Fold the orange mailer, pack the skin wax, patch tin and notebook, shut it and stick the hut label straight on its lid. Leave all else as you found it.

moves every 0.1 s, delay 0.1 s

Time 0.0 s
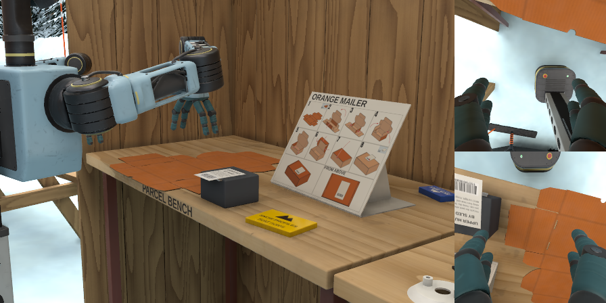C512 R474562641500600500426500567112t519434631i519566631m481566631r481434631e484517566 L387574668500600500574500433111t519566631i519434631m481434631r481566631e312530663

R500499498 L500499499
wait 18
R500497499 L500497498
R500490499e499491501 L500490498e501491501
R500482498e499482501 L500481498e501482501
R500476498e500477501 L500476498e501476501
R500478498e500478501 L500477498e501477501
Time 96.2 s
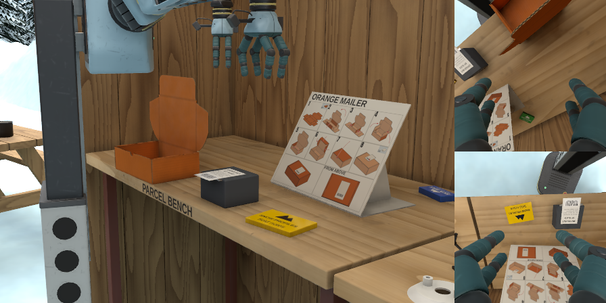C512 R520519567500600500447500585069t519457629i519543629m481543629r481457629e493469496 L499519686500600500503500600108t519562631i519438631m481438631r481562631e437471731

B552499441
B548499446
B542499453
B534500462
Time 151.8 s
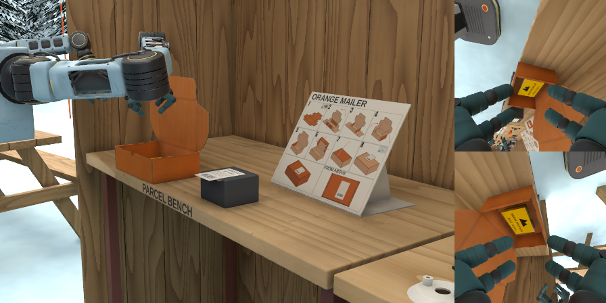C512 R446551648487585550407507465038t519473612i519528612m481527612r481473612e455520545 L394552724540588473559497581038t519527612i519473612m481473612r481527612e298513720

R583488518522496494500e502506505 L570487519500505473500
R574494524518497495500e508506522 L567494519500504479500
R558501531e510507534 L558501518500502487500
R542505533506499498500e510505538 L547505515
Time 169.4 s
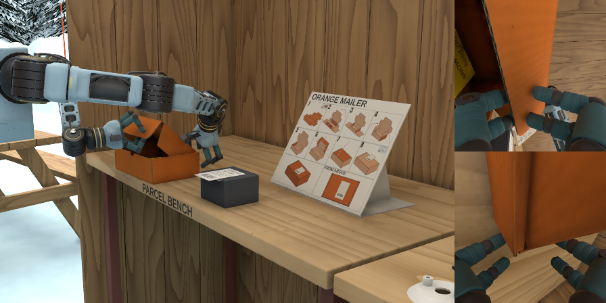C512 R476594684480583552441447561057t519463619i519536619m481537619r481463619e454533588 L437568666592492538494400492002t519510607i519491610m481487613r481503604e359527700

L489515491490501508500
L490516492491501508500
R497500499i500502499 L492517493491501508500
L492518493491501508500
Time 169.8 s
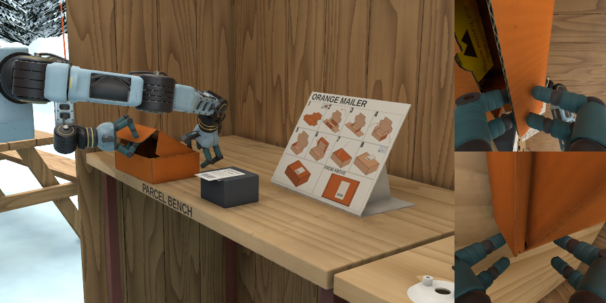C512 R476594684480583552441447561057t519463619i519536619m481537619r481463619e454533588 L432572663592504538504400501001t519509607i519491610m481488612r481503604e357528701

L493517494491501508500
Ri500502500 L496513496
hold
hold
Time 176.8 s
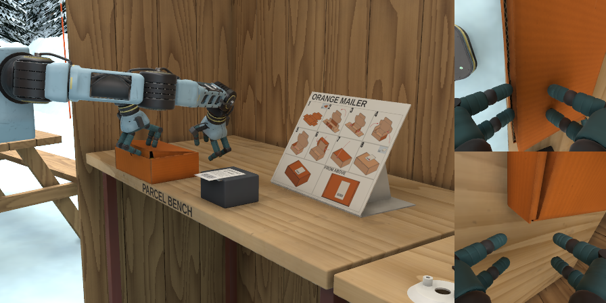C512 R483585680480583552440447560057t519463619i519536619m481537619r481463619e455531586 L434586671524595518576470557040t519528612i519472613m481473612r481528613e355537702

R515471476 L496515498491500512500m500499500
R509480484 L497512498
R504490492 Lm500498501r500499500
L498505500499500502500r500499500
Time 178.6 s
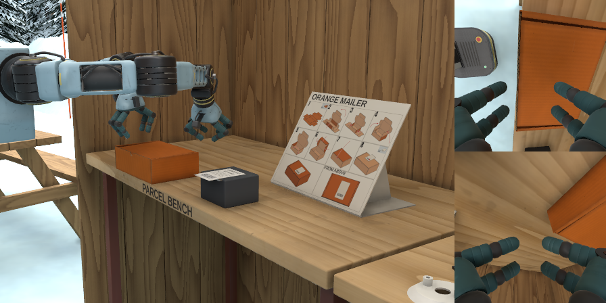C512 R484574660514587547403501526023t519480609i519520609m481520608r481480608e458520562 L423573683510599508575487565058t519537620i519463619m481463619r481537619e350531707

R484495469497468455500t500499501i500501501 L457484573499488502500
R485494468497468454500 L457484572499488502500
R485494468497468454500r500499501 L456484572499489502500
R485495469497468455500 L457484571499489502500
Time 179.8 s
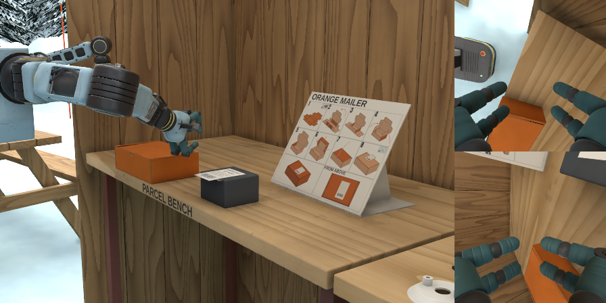C512 R475570637549547573474588461023t519480609i519520609m481520609r481480609e442525523 L392561735504600505553493584057t519536619i519463619m481463619r481537619e317527721

hold
B500500499
B500502491
B499504476
B498508459
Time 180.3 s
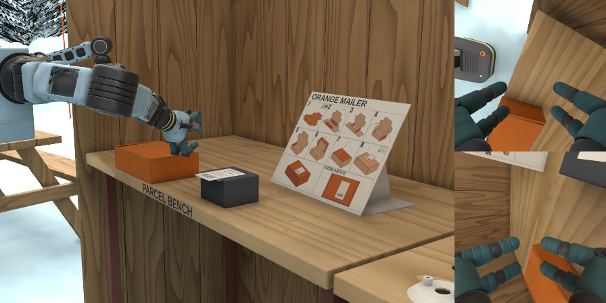C512 R475570636550547573473588461023t519480609i519520609m481520609r481480609e441525522 L393561735504600506554493584057t519536619i519463619m481463619r481537619e318527721

B497510444
B497513434
B498513429
B498514430
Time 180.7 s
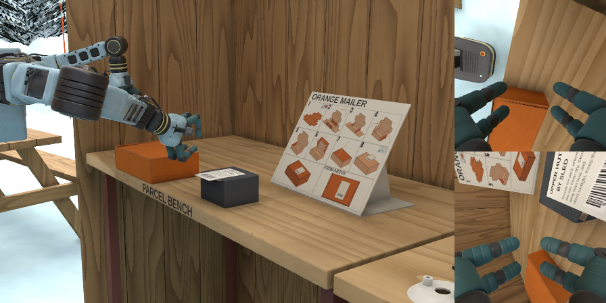C512 R476569618560547565468588465023t519480609i519520609m481520609r481480609e426525510 L409561728505600505566493575057t519536619i519463619m481463619r481537619e333527725

B498512435
B497511445
B498508459
B499504476
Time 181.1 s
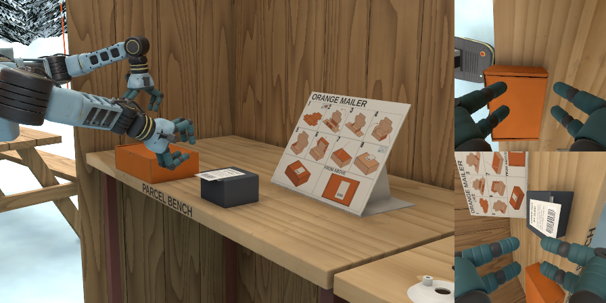C512 R474570595571547553462588472023t519480609i519520609m481520609r481480609e404525498 L428561715505600504578493562057t519536619i519463619m481463619r481537619e352527727

hold
hold
hold
hold
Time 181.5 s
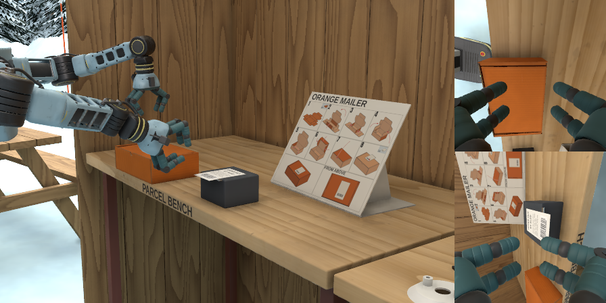C512 R472570590573547550461588474023t519480609i519520609m481520609r481480609e399525496 L432561712506600504581493558057t519536619i519463619m481463619r481537619e357527726

R498499500
hold
hold
R504513502505501492500
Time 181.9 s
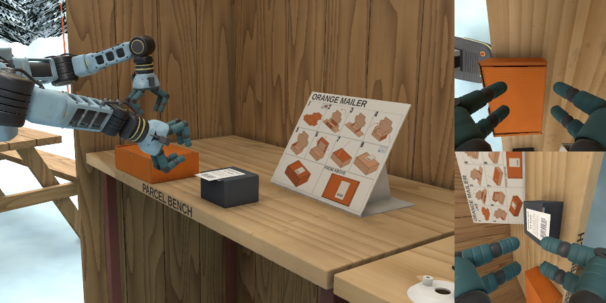C512 R472570590573547550461588474023t519480609i519520609m481520609r481480609e399525496 L432561712506600504581493558057t519536619i519463619m481463619r481537619e357527726

R507527505509501485500
R511541509514500478500
R512547513516499475500
R515542519516498477500
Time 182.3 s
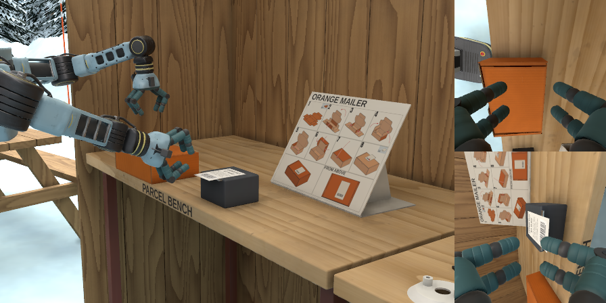C512 R475576591579534551472594481023t519480609i519520609m481520609r481480609e403527498 L432561712506600504581493558057t519536619i519463619m481463619r481537619e357527726

R519531523512498483500
R523518523508499490500
R524508520
R518502514
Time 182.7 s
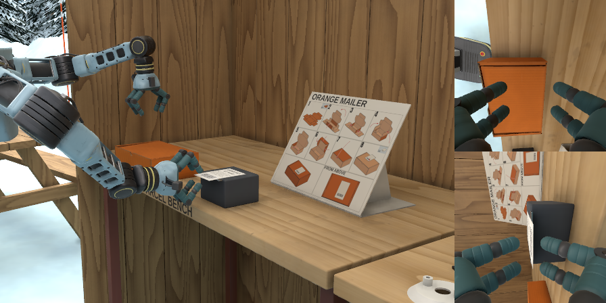C512 R482587597582509556493600495023t519480609i519520609m481520609r481480609e415536509 L432561712506600504581493558057t519536619i519463619m481463619r481537619e357527726

R510499508500500500500
R504499502
hold
hold
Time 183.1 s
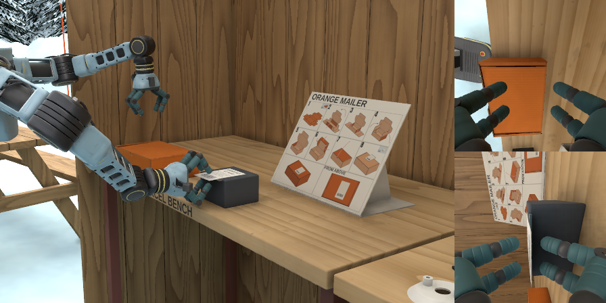C512 R487588601583507556494600496023t519480609i519520609m481520609r481480609e418538513 L432561712506600504581493558057t519536619i519463619m481463619r481537619e357527726

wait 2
Rt500501500i500499500m500499500r500501500
Rt500505500i500495500m500495500r500505500
hold
Rt500505500i500495500m500495500r500505500
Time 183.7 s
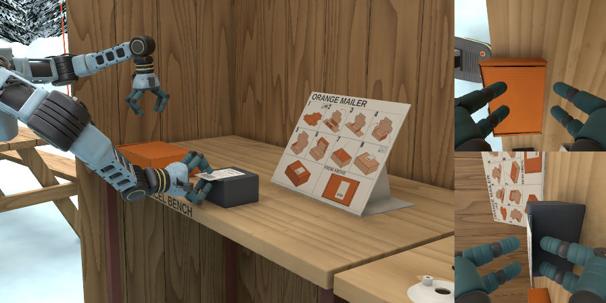C512 R487588601583507556494600496020t519482609i519519609m481519609r481482609e418538513 L432561712506600504581493558057t519536619i519463619m481463619r481537619e357527726

Rt500505500i500495500m500495500r500505500
Rt500505500i500495500m500495500r500505500
Rt500505500i500495500m500495500r500505500
Rt500505500i500495500m500495500r500505500
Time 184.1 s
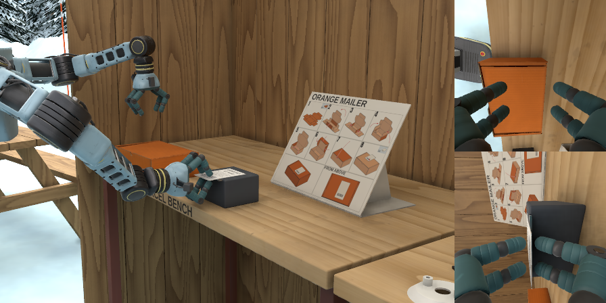C512 R487588601583507556494600496008t519488609i519512609m481512609r481488609e418538513 L432561712506600504581493558057t519536619i519463619m481463619r481537619e357527726

Rt500505500i500495500m500495500r500505500
Rt500505500i500495500m500495500r500505500
Rt500500499i500500499m500500499r500500499
Rt500502497i500497497m500497497r500503497
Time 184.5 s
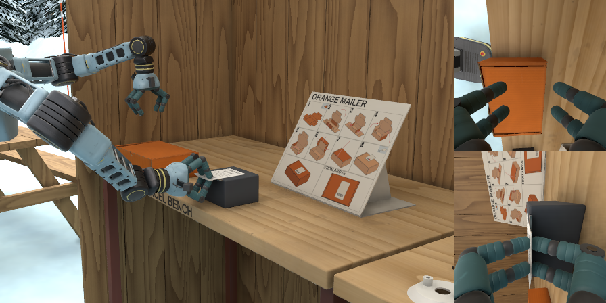C512 R487588601583507556494600496000t519494610i519507609m481507609r481493609e418538513 L432561712506600504581493558057t519536619i519463619m481463619r481537619e357527726

Rt500504495i500493494m500494494r500506494
Rt500505496i500492494m500492494r500508494
Rr500507495
hold
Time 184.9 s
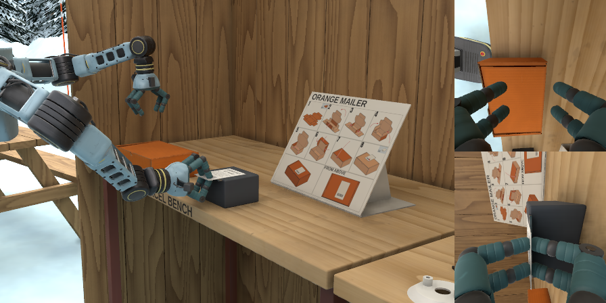C512 R487588601583507556494600496000t519494608i519506608m481506607r481494607e418538513 L432561712506600504581493558057t519536619i519463619m481463619r481537619e357527726

Rr500506496
hold
hold
R493498497
R489495494
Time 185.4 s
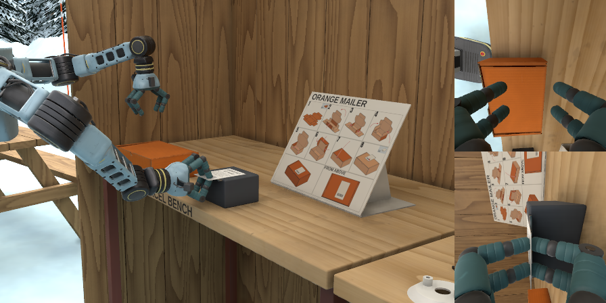C512 R487588601583507556494600496000t519494608i519506608m481506607r481494607e418538513 L432561712506600504581493558057t519536619i519463619m481463619r481537619e357527726

R488486493499500501500e493490489
R488475493498500503500e491484486
R494461496496500505500
R498453499495500507500
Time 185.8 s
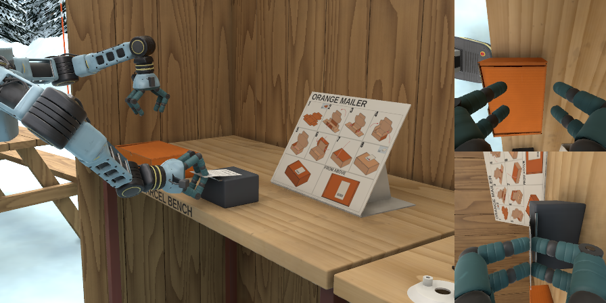C512 R484584599583509556493600495000t519494608i519506608m481506608r481494608e416535510 L432561712506600504581493558057t519536619i519463619m481463619r481537619e357527726

R499451500495500507500
R498455501496499507500
R497469500
hold
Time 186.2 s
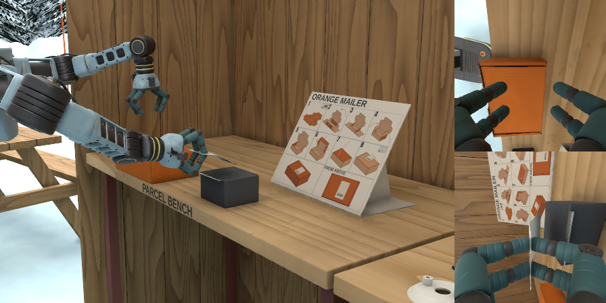C512 R484570599582518555485598490000t519494608i519506608m481506608r481494608e411528504 L432561712506600504581493558057t519536619i519463619m481463619r481537619e357527726

R499494500
hold
hold
hold
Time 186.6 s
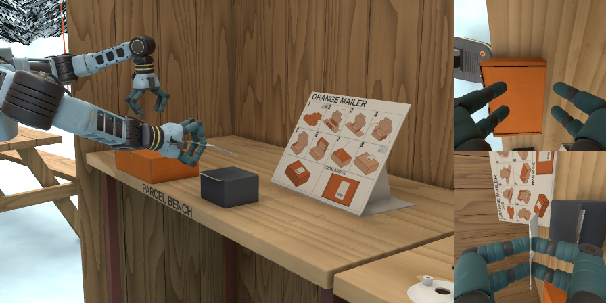C512 R484566599581521555483598489000t519494608i519506608m481506608r481494608e410527503 L432561712506600504581493558057t519536619i519463619m481463619r481537619e357527726

R493499511
R486499525499500501500
R477500543
R471500556e537501538
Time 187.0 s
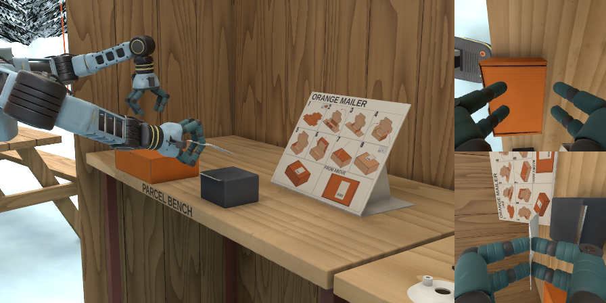C512 R482566602581521555483598489000t519494608i519506608m481506608r481494608e412527505 L432561712506600504581493558057t519536619i519463619m481463619r481537619e357527726

R466500567499499501500
R463499572499499501500
R461499575499499502500
R460499575499499502500
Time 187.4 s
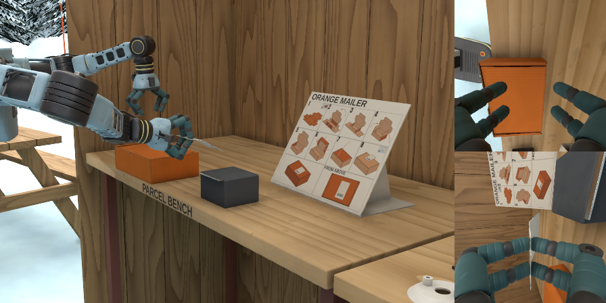C512 R473566622580522555482598487000t519494608i519506608m481506608r481494608e424528519 L432561712506600504581493558057t519536619i519463619m481463619r481537619e357527726

R460499575499499502500e527507580
R460499575
R460499575499499501500
R460498574499499501500
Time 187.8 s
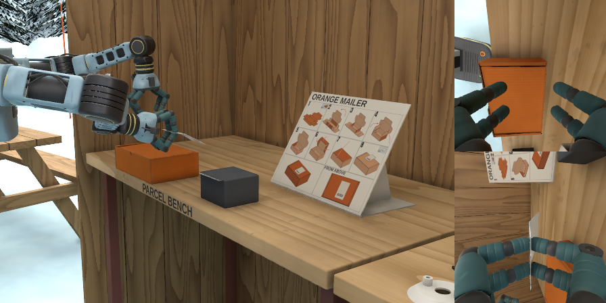C512 R460566646580525555480597486000t519494608i519506608m481506608r481494608e434531545 L432561712506600504581493558057t519536619i519463619m481463619r481537619e357527726

R461498572499499502500
R463498568499498502500
R468498558
R475499545
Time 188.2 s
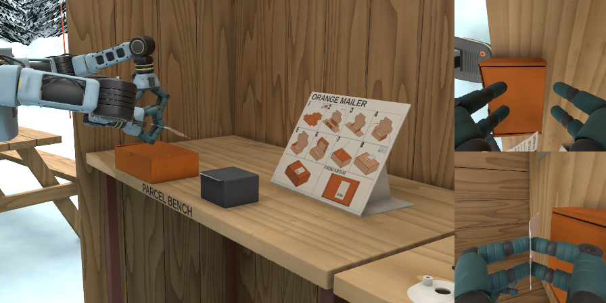C512 R447566671579527555478596485000t519494608i519506608m481506608r481494608e433535571 L432561712506600504581493558057t519536619i519463619m481463619r481537619e357527726

R484499527
hold
hold
hold
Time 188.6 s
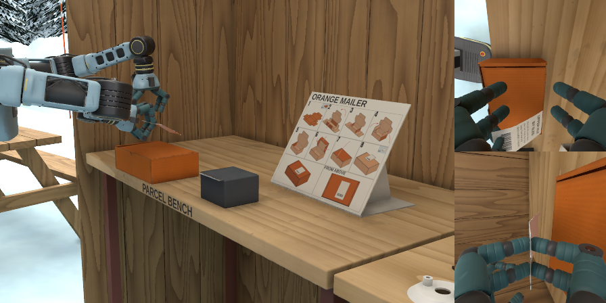C512 R441566683578527556478596484000t519494608i519506608m481506608r481494608e428536583 L432561712506600504581493558057t519536619i519463619m481463619r481537619e357527726

hold
hold
Rt500503498r500506495
hold
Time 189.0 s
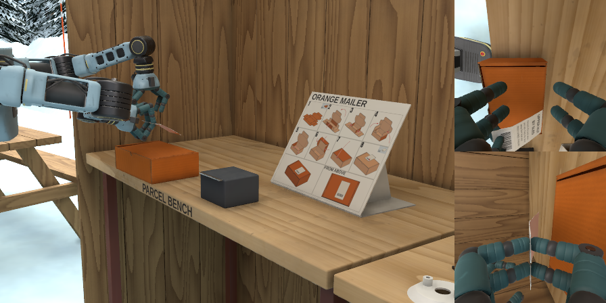C512 R441566683578527556478596484000t519494608i519506608m481506608r481494608e428536583 L432561712506600504581493558057t519536619i519463619m481463619r481537619e357527726

R501500498
hold
hold
hold
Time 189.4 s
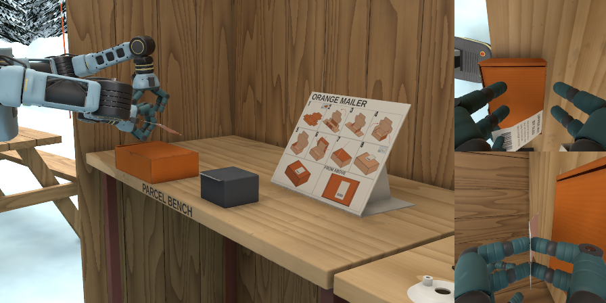C512 R441566683578527556478596484000t519494608i519506608m481506608r481494607e428536583 L432561712506600504581493558057t519536619i519463619m481463619r481537619e357527726

R499499498
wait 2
R498511498499500503500
R496521497497500506500 L501500498
R494528496494500510500 L510503493
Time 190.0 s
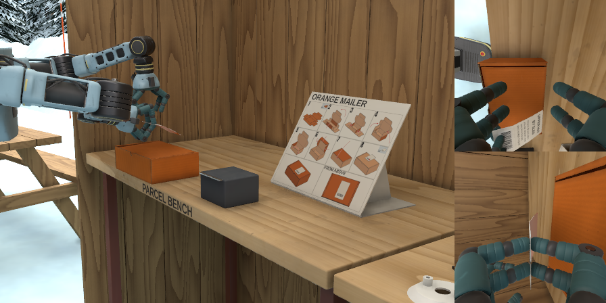C512 R441568682578529556476596483000t519494608i519506608m481506608r481494607e429537583 L432561712506600504581493558057t519536619i519463619m481463619r481537619e357527726

R494525495491500513500 L521507488
R494521494489500516500 L531510482
R495516494488500517500 L536512479
R495512496489500516500e501494501 L539513479
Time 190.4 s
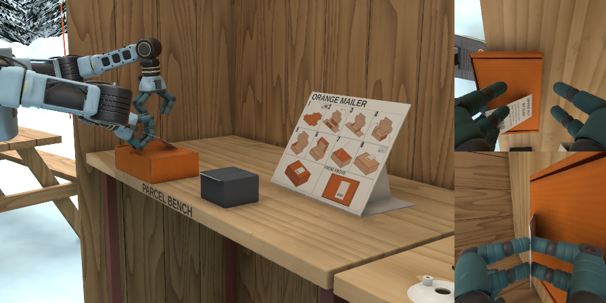C512 R439576681572545552463589474000t519494608i519506608m481506608r481494607e428539582 L439564709505600504581494558057t519536619i519463619m481463619r481537619e362527723

R496509497490500515500 L539514479
R497507498491500514500 L537513480
R498506498491500513500 L533512481
R498503498494500509500 L523508486
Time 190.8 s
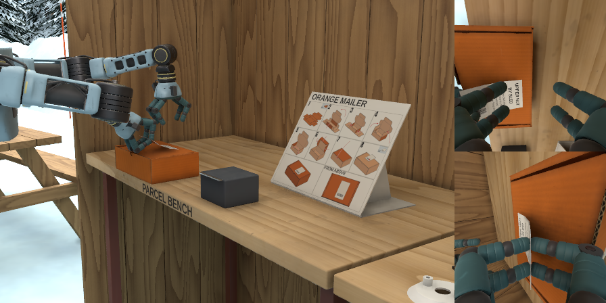C512 R438580680563563546449578464000t519494608i519506608m481506608r481494607e428537583 L452568702505600503581494558057t519536619i519463619m481463619r481537619e373527714

hold
hold
hold
hold
